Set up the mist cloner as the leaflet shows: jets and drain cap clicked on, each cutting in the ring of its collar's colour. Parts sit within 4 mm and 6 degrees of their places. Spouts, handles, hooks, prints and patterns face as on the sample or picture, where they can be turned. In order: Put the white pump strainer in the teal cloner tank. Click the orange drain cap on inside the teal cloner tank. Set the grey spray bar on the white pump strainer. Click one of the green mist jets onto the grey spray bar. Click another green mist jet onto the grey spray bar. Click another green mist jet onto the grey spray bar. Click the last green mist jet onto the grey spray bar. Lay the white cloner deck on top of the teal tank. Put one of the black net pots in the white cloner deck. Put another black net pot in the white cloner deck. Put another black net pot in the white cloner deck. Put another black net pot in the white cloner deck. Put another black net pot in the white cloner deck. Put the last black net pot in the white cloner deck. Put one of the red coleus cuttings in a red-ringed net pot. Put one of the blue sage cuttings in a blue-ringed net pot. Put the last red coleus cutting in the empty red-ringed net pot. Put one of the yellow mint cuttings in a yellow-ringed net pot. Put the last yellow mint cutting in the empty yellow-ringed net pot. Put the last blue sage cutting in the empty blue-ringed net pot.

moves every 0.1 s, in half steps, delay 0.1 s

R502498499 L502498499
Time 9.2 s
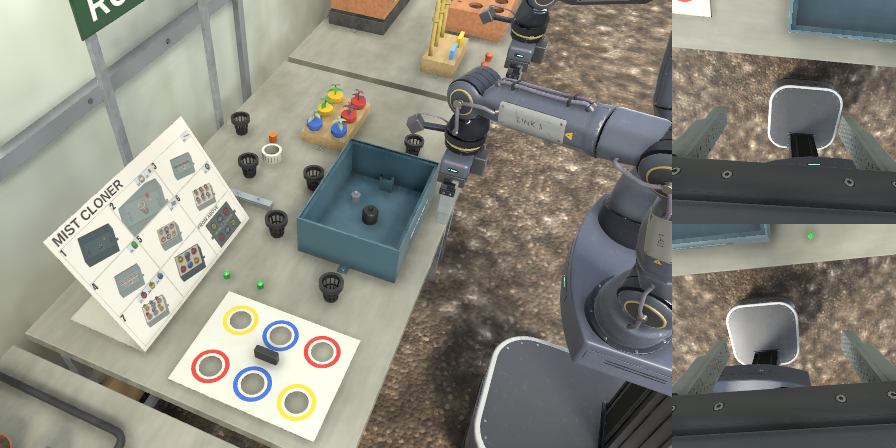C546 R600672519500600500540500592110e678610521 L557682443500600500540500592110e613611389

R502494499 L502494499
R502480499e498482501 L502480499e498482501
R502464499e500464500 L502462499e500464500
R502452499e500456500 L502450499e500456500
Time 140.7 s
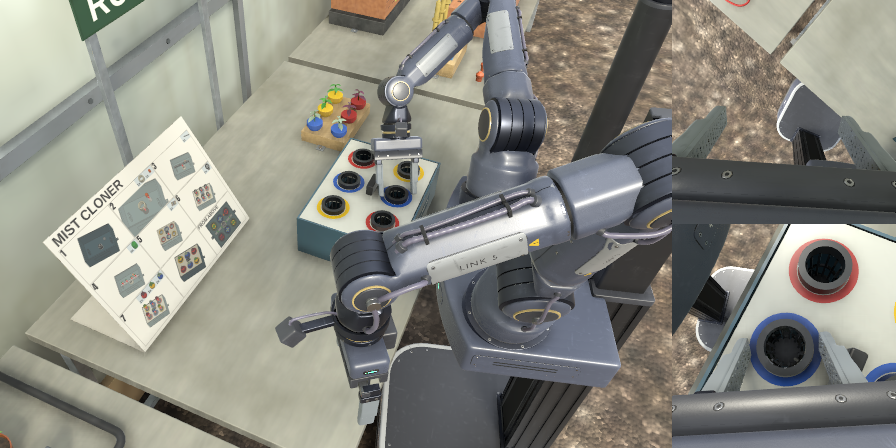C546 R541726494506583444401499488067e593639567 L509677348500600500478500598110e583592360

R496430517508510497496
R494434549514518496500
R490456582518522496500
R487482604517522494500
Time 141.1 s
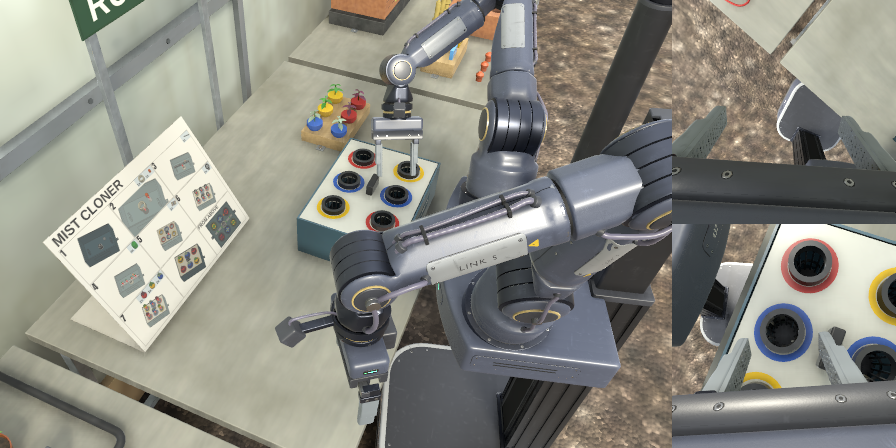C546 R540715501503587450400502498063e599630562 L509677348500600500478500598110e583593360

R484502613515522494500
R483512611514520496500
R484516613516518496500
R484516615516518496500e499510508
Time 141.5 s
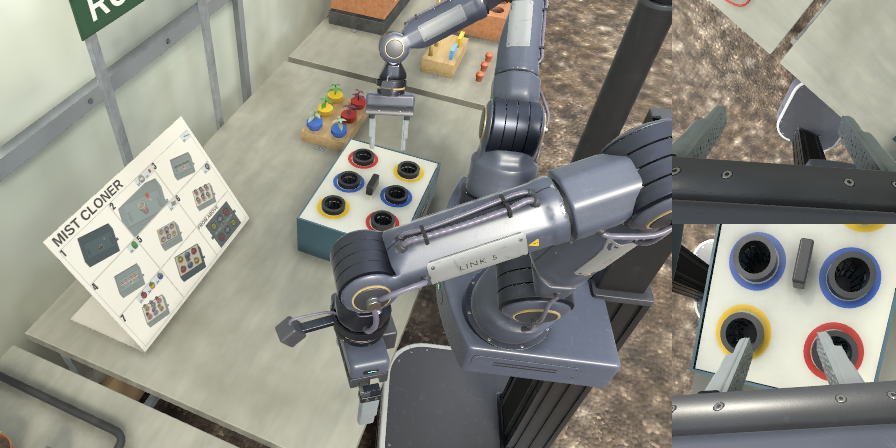C546 R536715525499592460401505514063e605625558 L509677348500600500478500598110e583593360

R485516609516518496500e495514511
R485516609516520496500e489512509
R485516611516520496500e485514510
R485514611516518496500e484520514
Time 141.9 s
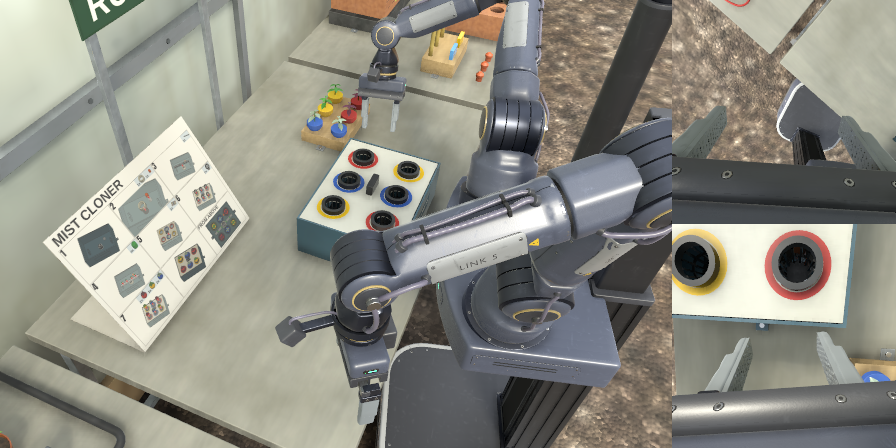C546 R532719550497596471404506529063e604628560 L509677348500600500478500598110e583592360

R484514613518518496500e480522515
R485514611518520496500e476524515
R485516611516520496500
R485514611516518496500
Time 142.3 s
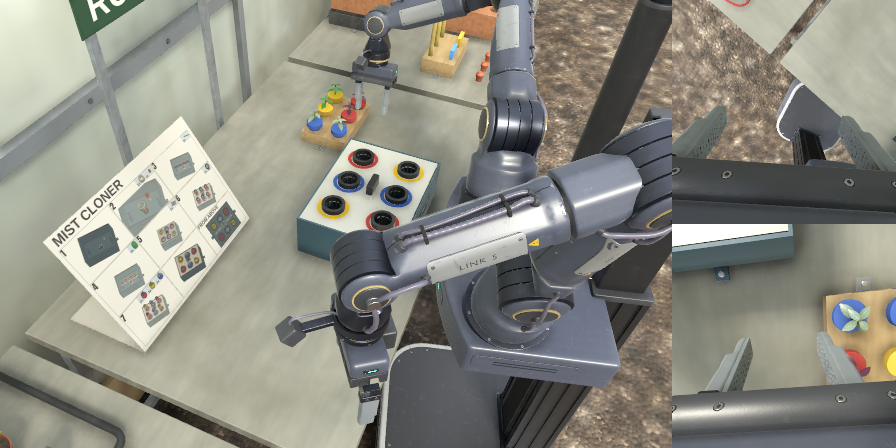C546 R529722571497598481409505541063e600633563 L509677348500600500478500598110e583593360

R483514611516518496500
R483514611516518496500
R485514609516518496500e460544517
R488512596516516496500
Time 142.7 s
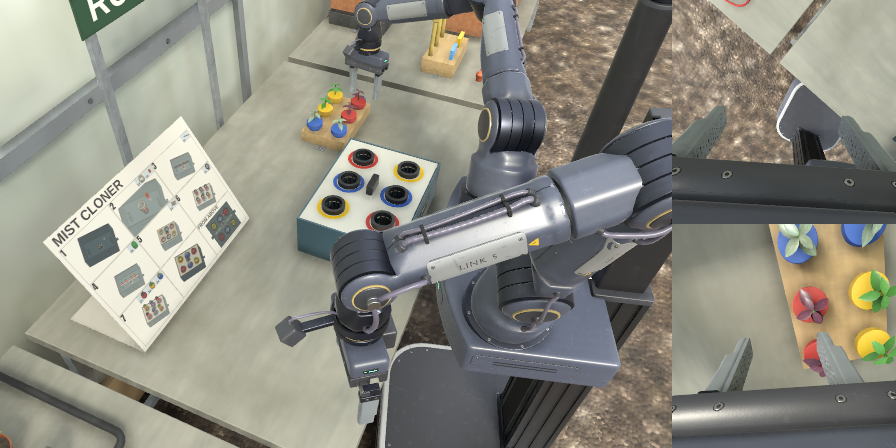C546 R525726599499600493416503555063e592640567 L509677348500600500478500598110e583592360

R489510578512514499500
R493504543508508499500
hold
R500496500
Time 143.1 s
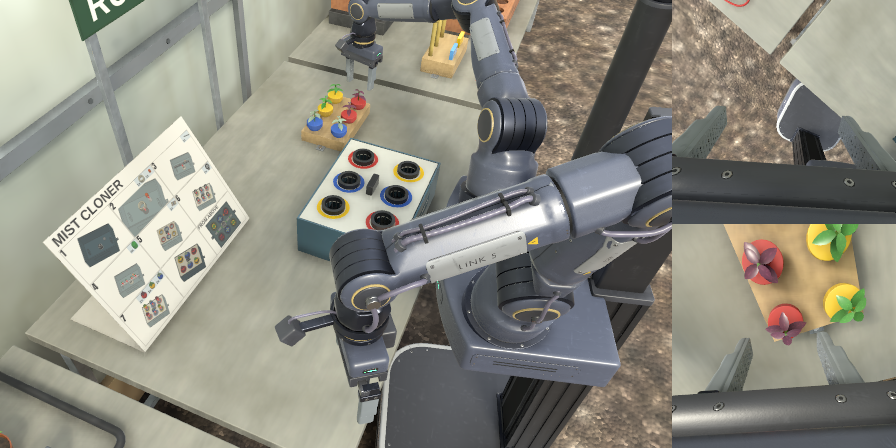C546 R523728612501600499421501562063e585647569 L509677349500600500478500598110e583592360

hold
hold
hold
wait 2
R503496496
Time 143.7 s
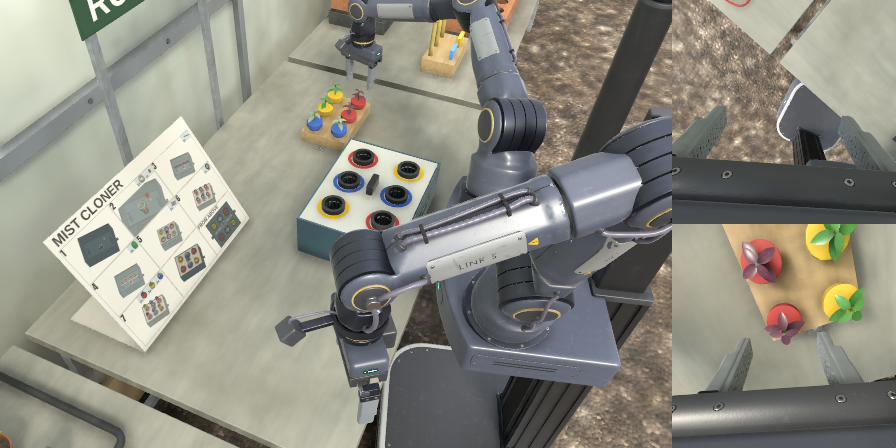C546 R523727612501600500421500562063e585647569 L509677348500600500478500598110e583592360

hold
hold
hold
R502502498500512500500
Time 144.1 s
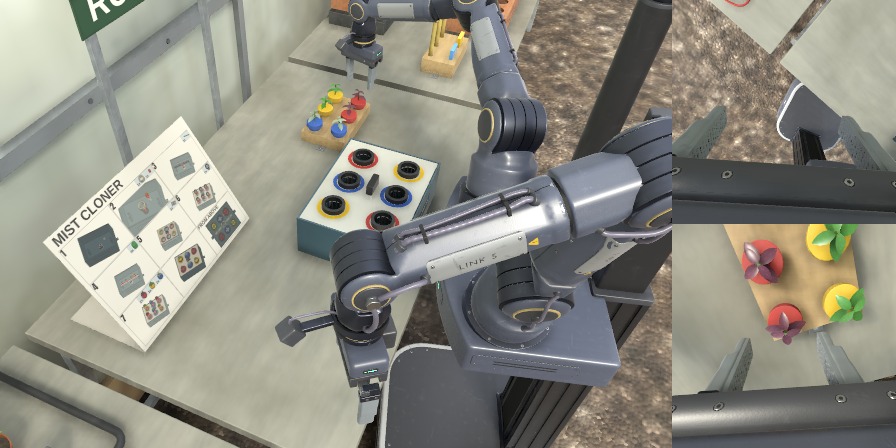C546 R523727612500600500421500562063e585647569 L509677348500600500478500598110e583592360

R500506498500526500500
R500508498500532502500
R500510500500534502500
R500514500500536500500
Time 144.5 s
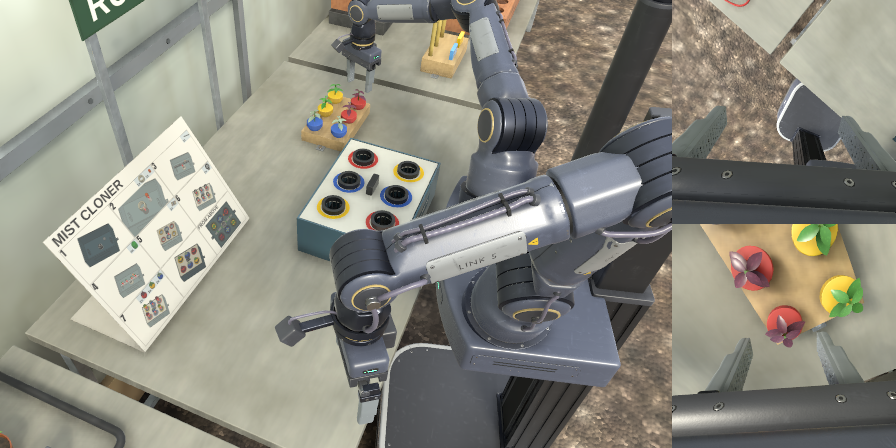C546 R523729612500600500434500575063e584647569 L509677348500600500478500598110e583592360

R500518498500534500500
R500532498500522500500e498520504
R502546498500510500500e497532508
R502552500
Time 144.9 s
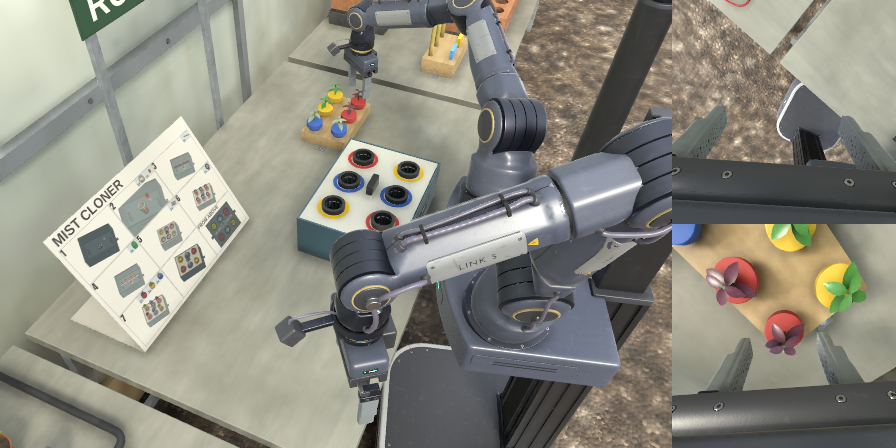C546 R523735612500600500451500587063e583649569 L509677348500600500478500598110e583592360

R502546500500500500480
R502528498
R502510498
hold
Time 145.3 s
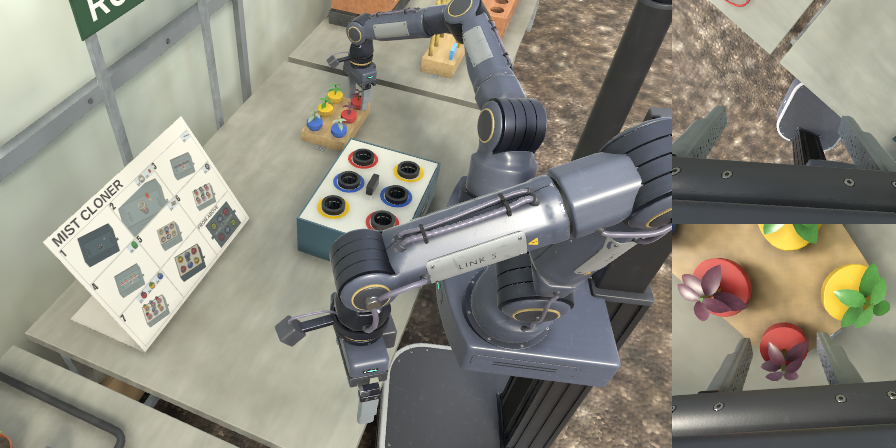C546 R523744612500600499451501587063e582655570 L509677349500600500478500598110e583592360

hold
R502498498
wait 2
R502498498500500500497
hold
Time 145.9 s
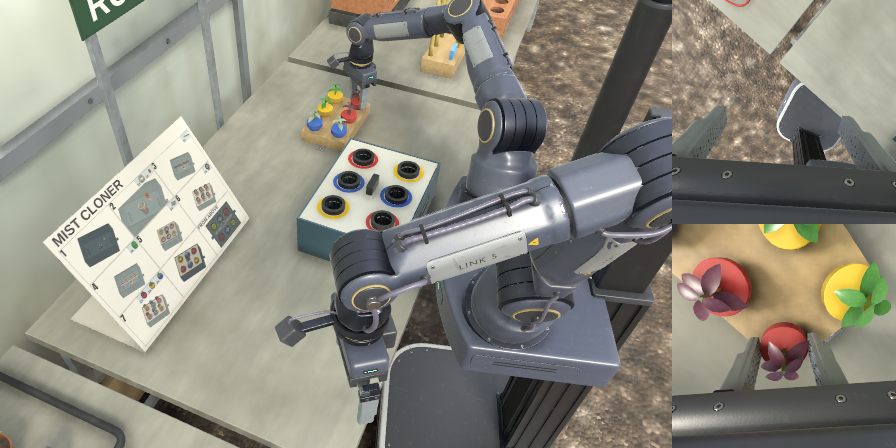C546 R523744612500600500451501587045e582655570 L509677348500600500478500598110e583592360

hold
R502462500
R502424498502504500500
R503406490502516502500
R502412480500528500500e514446484
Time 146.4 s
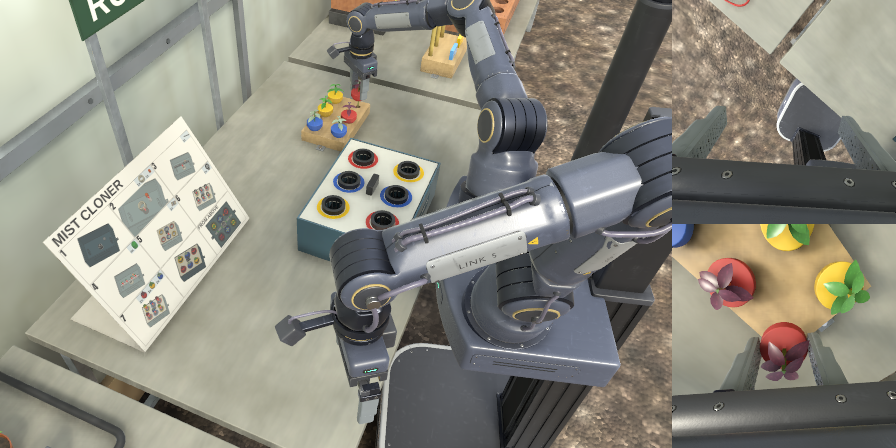C546 R523733612500600500454500589045e583650569 L509677349500600500478500598110e583592360

R502426464498536500500
R501440443498538500500
R501452425500538500500
R501466413500538500500
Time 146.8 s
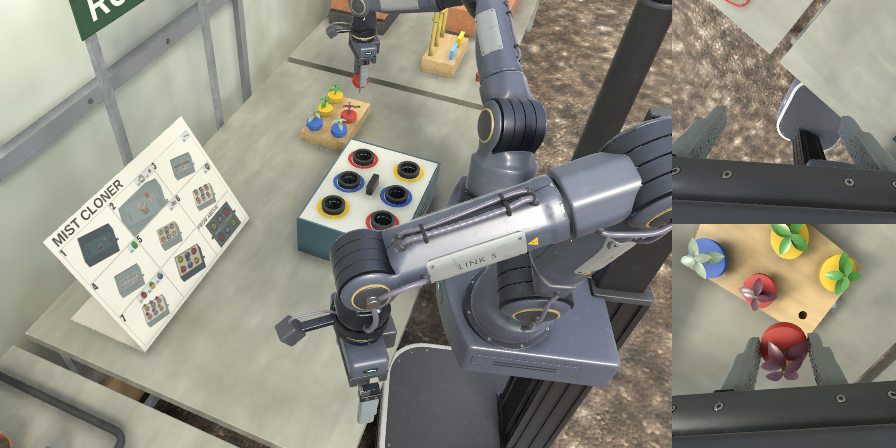C546 R523719603500600500479500598045e586637565 L509677349500600500478500598110e583592360

R502474405500538500500
R502478399500538500500e512444466
R501480395498540500500e510448465
R502482399498538500500e503450461
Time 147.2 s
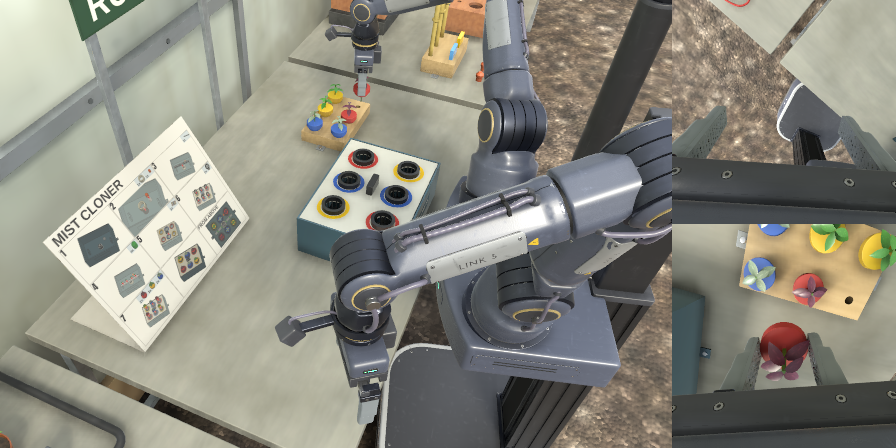C546 R523714582500600501507499600045e589623558 L509677348500600500478500598110e583592360

R502480397498538500500e501452458
R501480395500540500500e499454458
R502480397500538500500
R500480399498538500500
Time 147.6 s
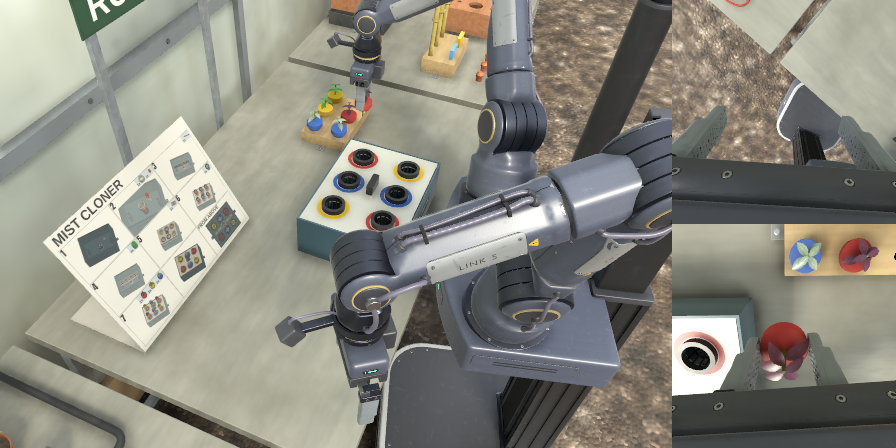C546 R523710560500600501535499594045e589612549 L509677348500600500478500598110e583592360

R502482397498538500500
R500486401498538500500
R501494409500538500500
R500506421500538500500e489494489
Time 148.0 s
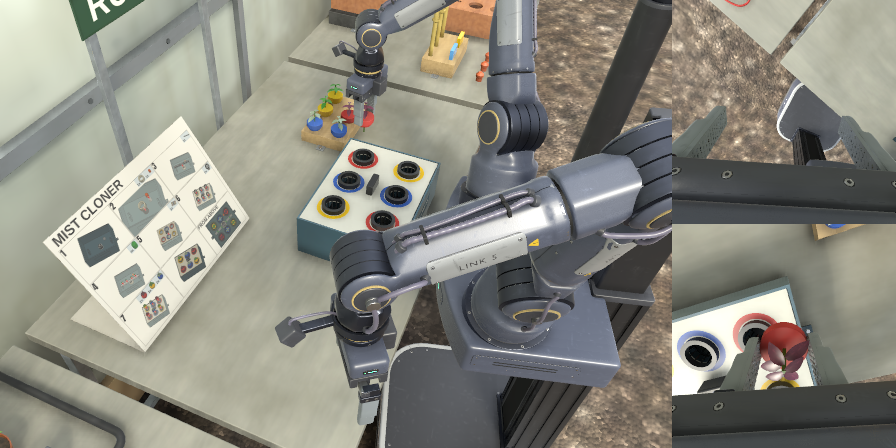C546 R523707539500600500560500580045e588605540 L509677348500600500478500598110e583592360

R501524443498534500500
R502536469498528500500
R502526486500516502500
R501508494500506502500
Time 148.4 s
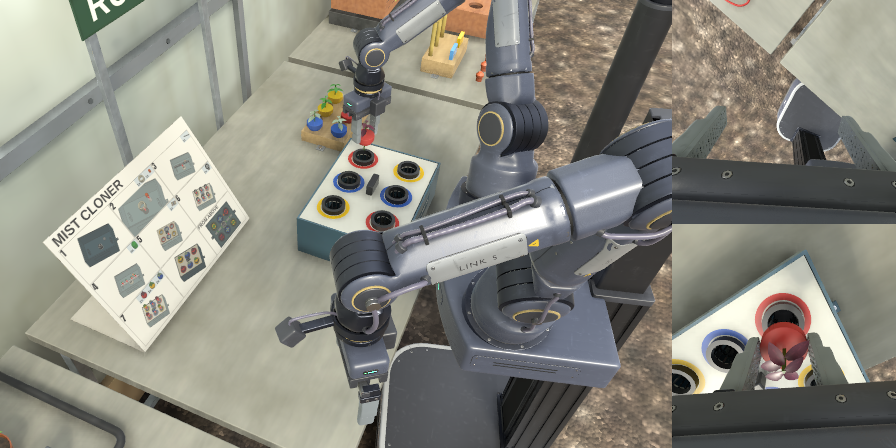C546 R523712528500600500577499564045e584605539 L509677348500600500478500598110e583593360

R502498500
hold
hold
hold
R502500502
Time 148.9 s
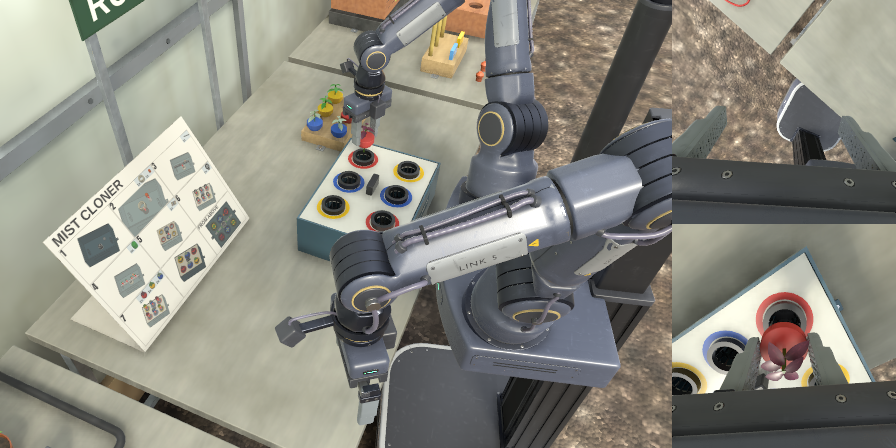C546 R523712528500600500577500563045e583605540 L509677348500600500478500598110e583593360

R502500504
hold
hold
hold
R500518500
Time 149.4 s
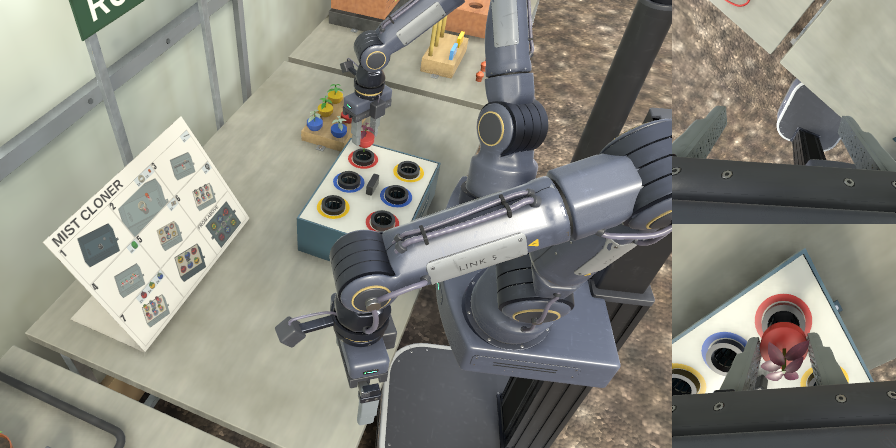C546 R523713529500600500577500563045e583606540 L509677348500600500478500598110e583593360

R500538500498500500500
R500544500
R502540500
R502532500
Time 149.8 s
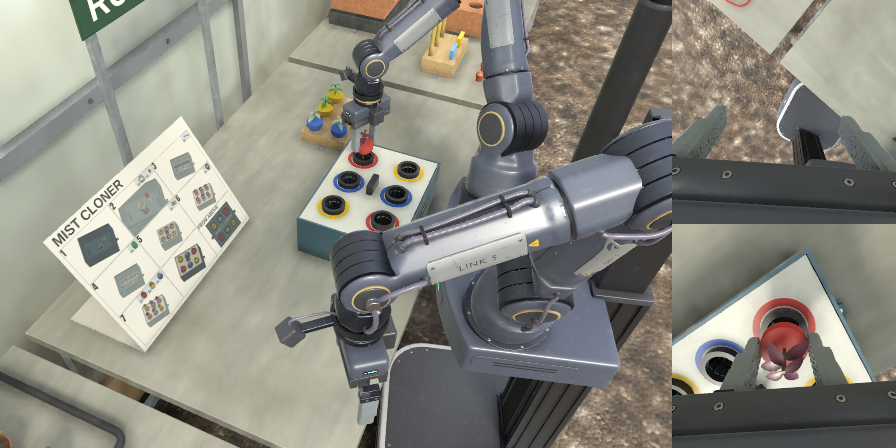C546 R522719529500600499577501563045e580609543 L509677348500600500478500598110e583593360

R502526500
R504514500
hold
hold
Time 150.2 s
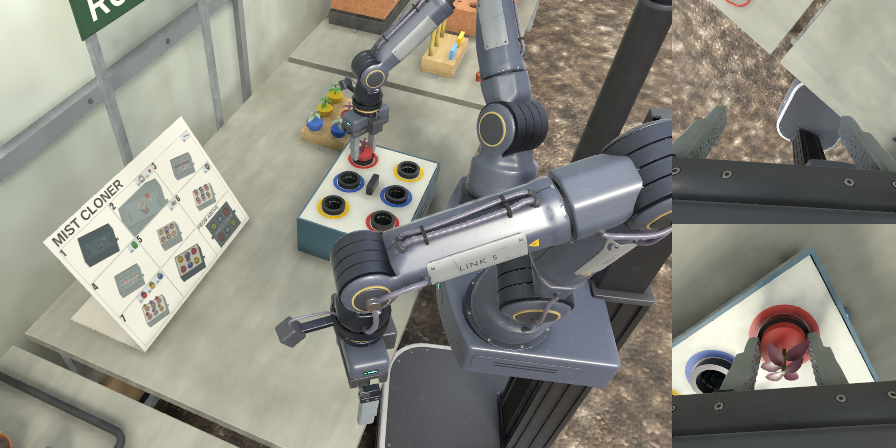C546 R522724529500600499577501563045e577612545 L509677348500600500478500598110e583592360

R502500500500500500513
hold
R502498500
hold
hold
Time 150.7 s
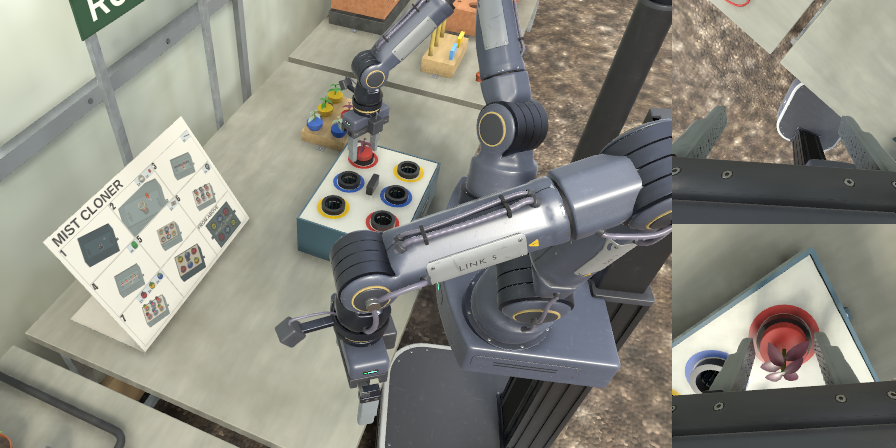C546 R522724529500600499577501563058e577612545 L509677348500600500478500598110e583593360

hold
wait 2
R502460500
R500420502e544460468
R499396508e553454457
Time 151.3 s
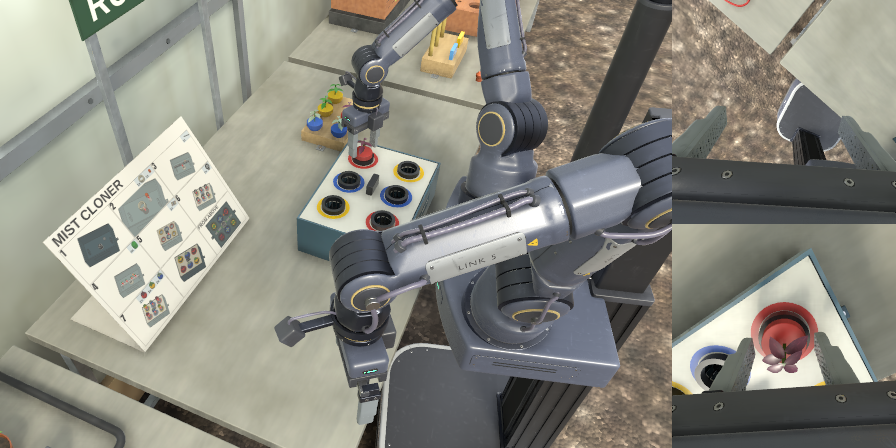C546 R522719529499600500577501563058e579610544 L509677348500600500478500598110e583593360

R497400523500502500504e545462458
R486434554
R476478588500502500500
R472518604500504498500
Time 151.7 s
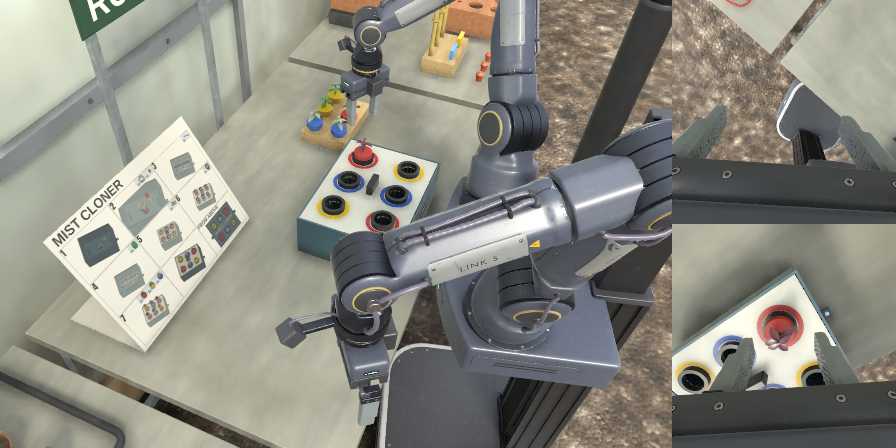C546 R520702537499600500578501563062e588602537 L510677348500600500478500598110e583592360

R474540604
R474548604e473558560
R474550602e473562558
R475554596502502502500e470564550
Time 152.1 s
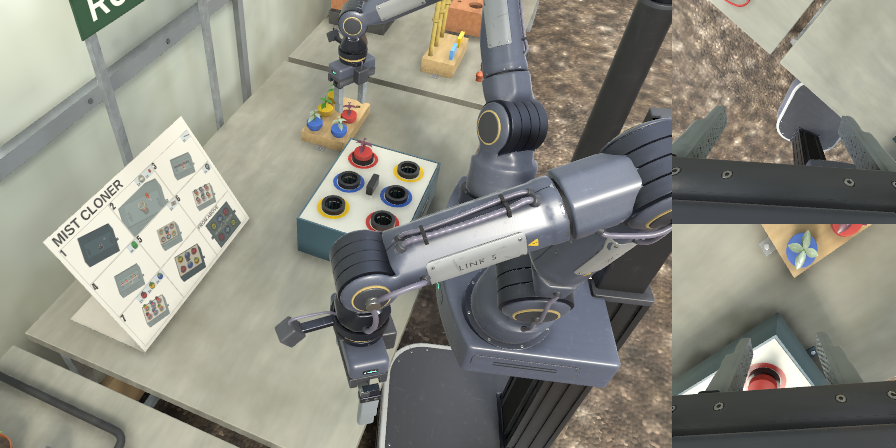C546 R514710560500600499579500561062e582612548 L509677348500600500478500598110e583592360

R476560588e469566544
R484566566502502500500e472562538
R489566544502502500500
R494542519
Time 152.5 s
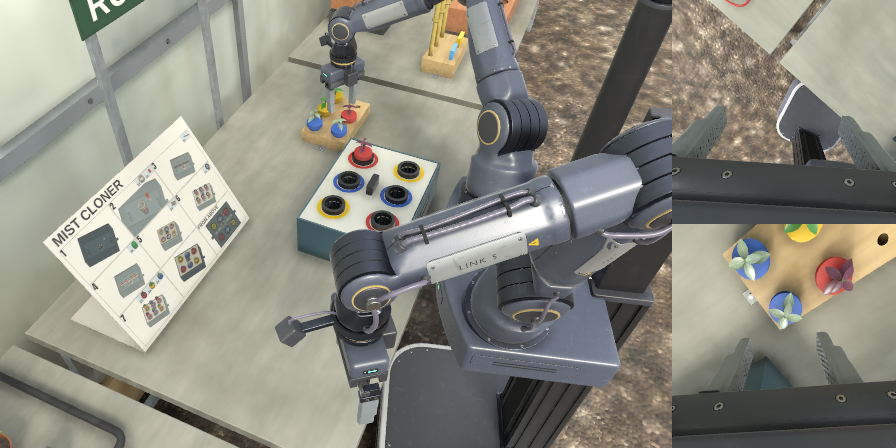C546 R509724576501600499580500560062e576626558 L509677348500600500478500598110e583592360

hold
hold
hold
hold
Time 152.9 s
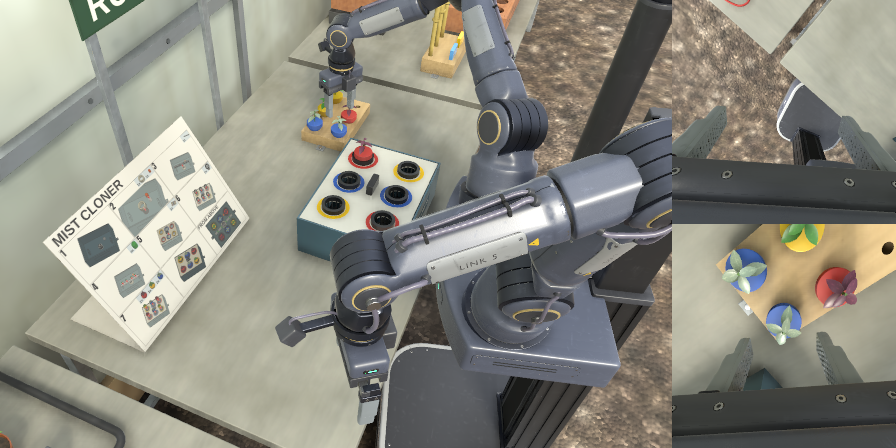C546 R508727578500600500580500560062e574630559 L509677348500600500478500598110e583592360

hold
hold
R502498498
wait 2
R500522500
R500544502
R500554502
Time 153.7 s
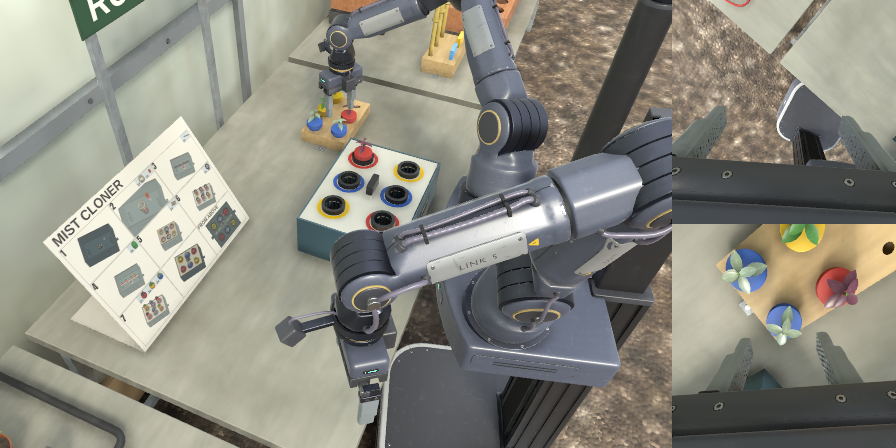C546 R508729578500600500580500560062e574631560 L509677348500600500478500598110e583592360

R502550500
R502546498
R502540500500500502481
R502524500
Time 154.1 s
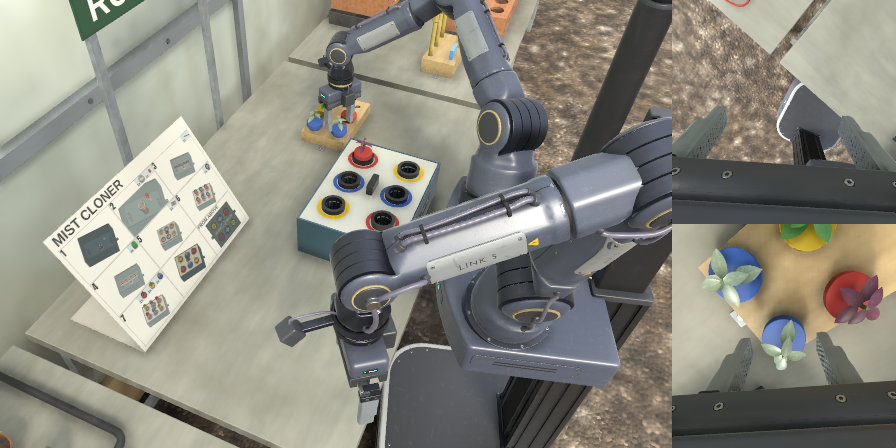C546 R508739578500600500580500560062e571637562 L509677348500600500478500598110e583592360

R502508500
hold
hold
R500498498500500500496
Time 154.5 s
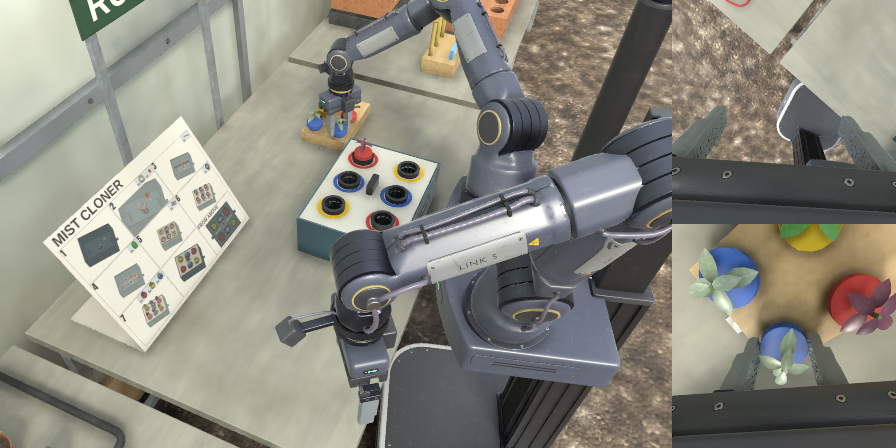C546 R508744578500600500580500560045e570639563 L509677348500600500478500598110e583592360

hold
hold
hold
R502462500e512484497
R502422498500502500500e521460487
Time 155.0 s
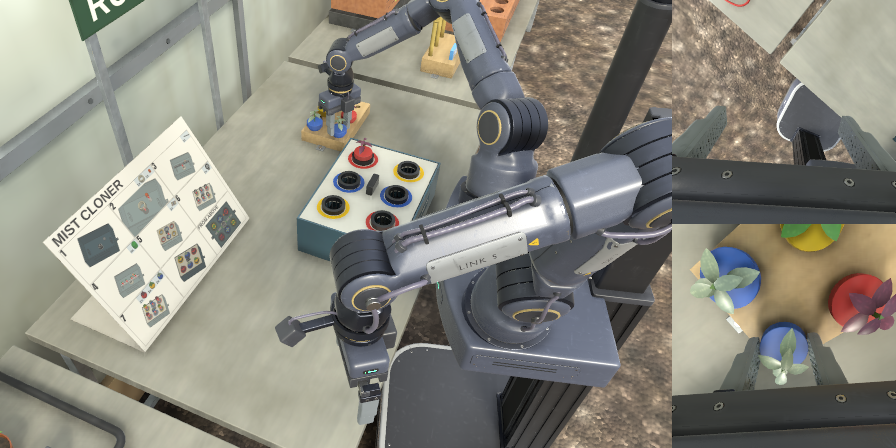C546 R508744578500600500580500560045e570639563 L509677348500600500478500598110e583592360

R503398496500510500500e523444477
R504396485500518500500e521440471
R504398465500524500500e520434463
R505410443500526500500e517436460
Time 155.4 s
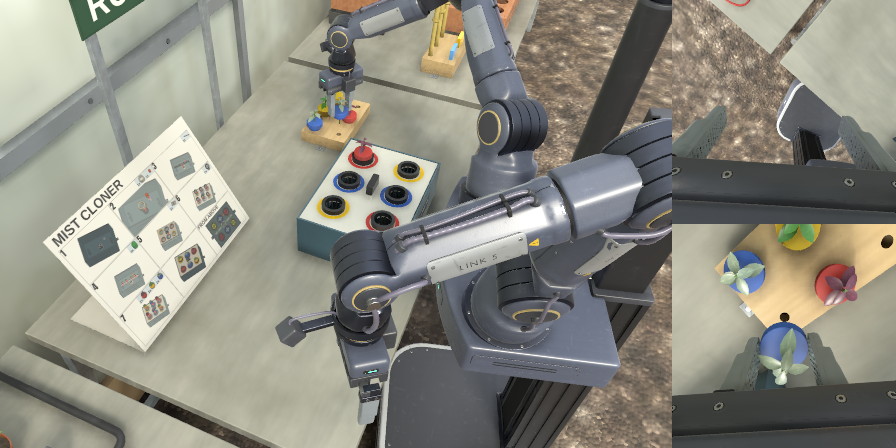C546 R508725577499600500584500554045e575628558 L509677348500600500478500598110e583592360

R506434419500526500500
R508458400498524498500
R509476394498522498500
R509484392500522500500
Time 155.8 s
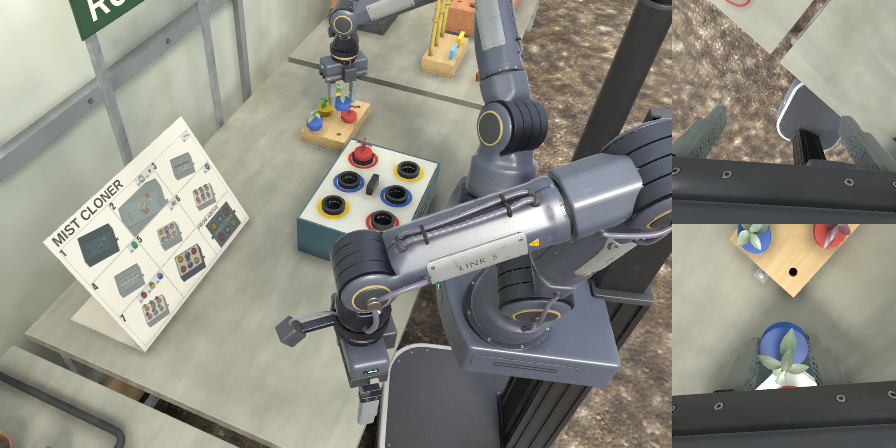C546 R509711564500600501592500539045e578615549 L509677348500600500478500598110e583592360

R510486388500522500500e502468468
R511488392498522500500e501476474
R511488390498522500500e495478472
R509490392500522500500e491482473
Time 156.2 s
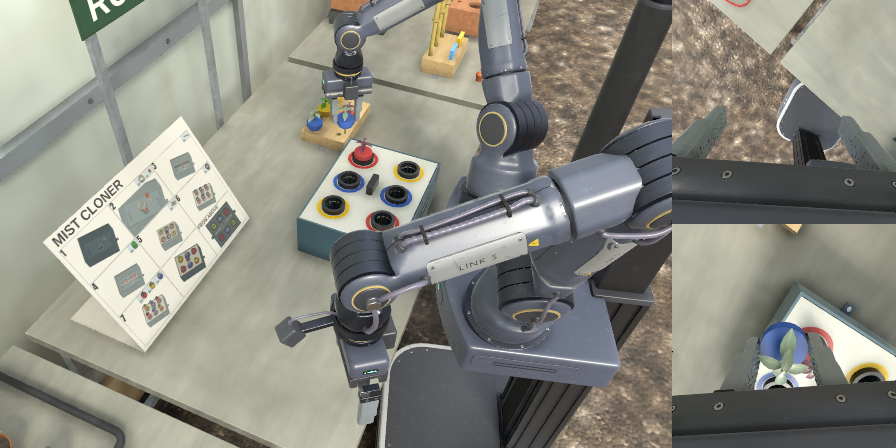C546 R511707540500600501597500524045e578608541 L509677348500600500478500598110e583592360

R509494390500522500500
R509504392498524500500
R508526416498522500500
R505542445498520500500
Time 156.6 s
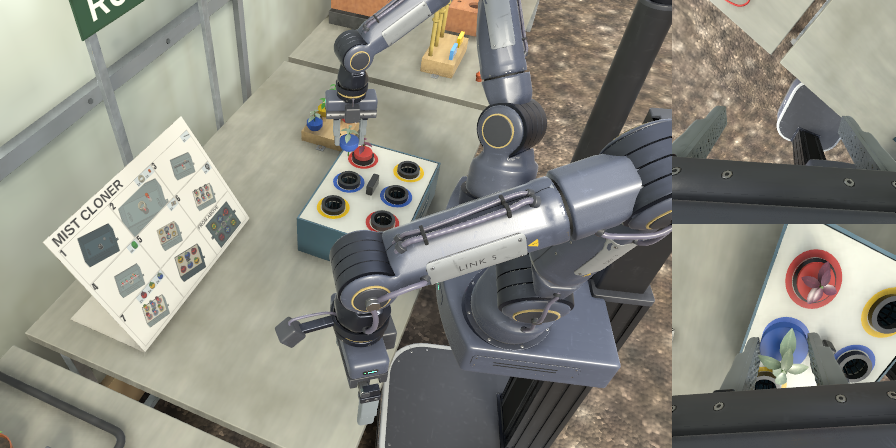C546 R513706516500600501600500507045e574605536 L509677348500600500478500598110e583593360

R503530475498512500500
R503510492
hold
hold
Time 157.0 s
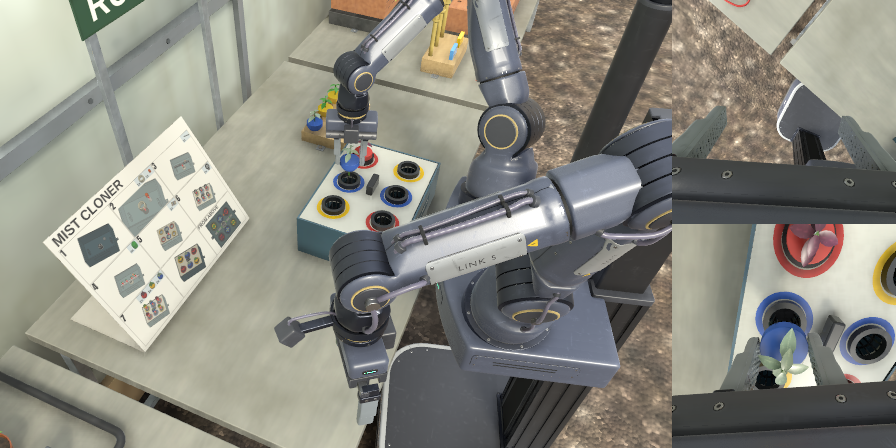C546 R513713506500600500600500496045e568606535 L509677348500600500478500598110e583592360

hold
hold
R500500502
hold
R502500502
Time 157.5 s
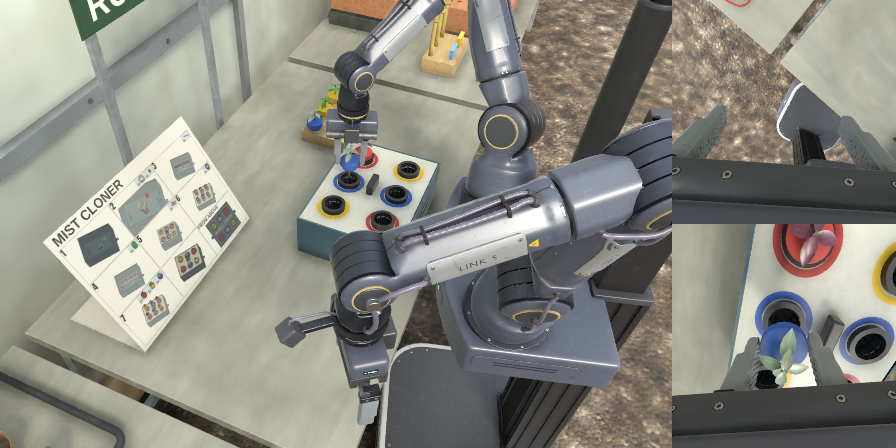C546 R513713506500600500600500496045e569606536 L509677348500600500478500598110e583592360

hold
hold
hold
R502518502
R502538504
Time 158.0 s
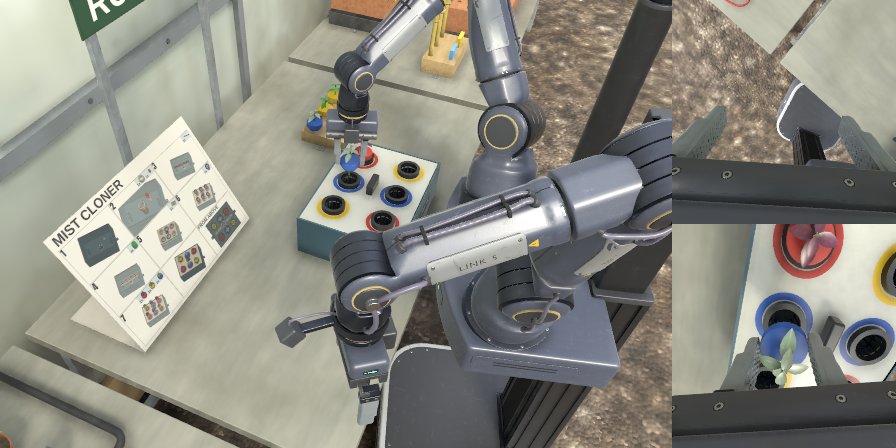C546 R513713507500600500600500496045e569606536 L509677348500600500478500598110e583592360

R502544502502500502500e471522514
R502540500
R502532500
R502524500
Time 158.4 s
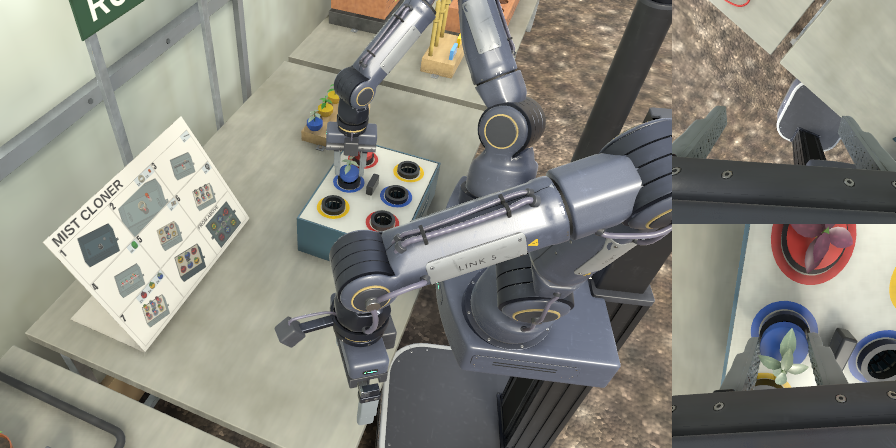C546 R513722507500600501600500496045e563611538 L509677348500600500478500598110e583592360

R502514500
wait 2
R502500500500500500513
R502498500
hold
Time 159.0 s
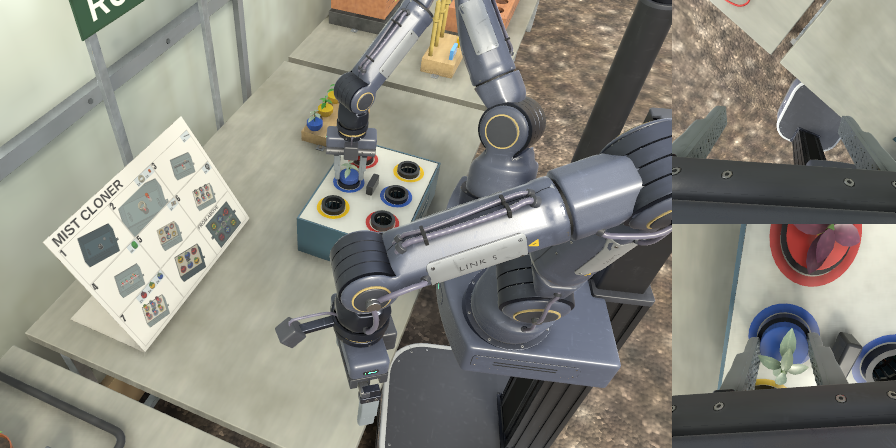C546 R513724507499600501600501496045e561612538 L509677348500600500478500598110e583592360

hold
hold
hold
hold
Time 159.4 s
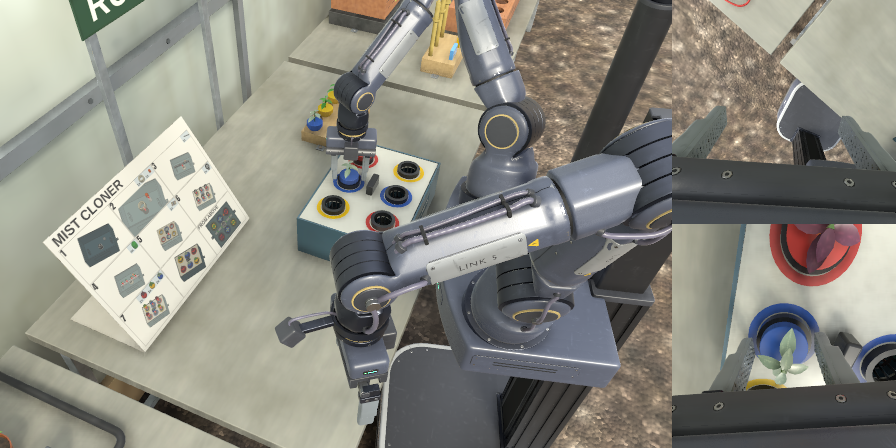C546 R513724507500600501600500496058e561612538 L509677348500600500478500598110e583592360

hold
R502460500
R502420502
R503398508500498500500
R503396522500496500504e568464482
